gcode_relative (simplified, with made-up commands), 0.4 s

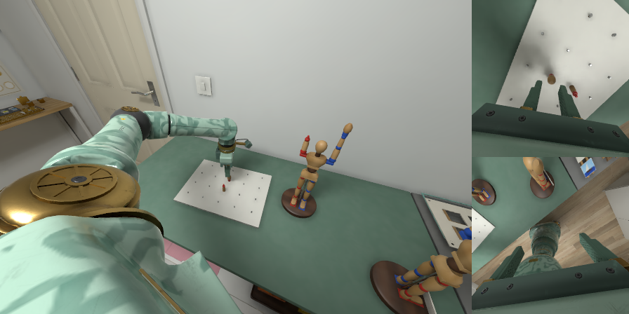R 379 -162 403, 0 0 -100, 0 -100 0, 110. L 451 472 70, -1 0 -100, -70 -72 1, 33. Base. Head 48 40. Camera 130 63 586, 51 57 -64, 74 -67 0

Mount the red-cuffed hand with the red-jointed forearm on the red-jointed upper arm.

T2 G91 G1 X2.9 Y-6.2 Z-13.7
